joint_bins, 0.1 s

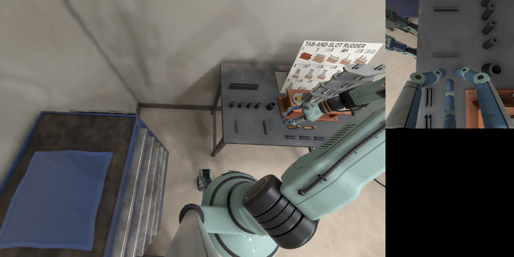R joints 46 47 88 28 66 -36, 364 -287 857, 0 50 -86, 87 -43 -25, 16, tips 0 -16 147, 14 8 146, -14 8 147. Torso joints 276. Base. Camera 29 213 1500, 37 2 -93, 5 -100 0

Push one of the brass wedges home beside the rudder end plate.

128 128 127 128 128 128 30 128 128 128 128 128 128 128 128 128 128 128 115 128
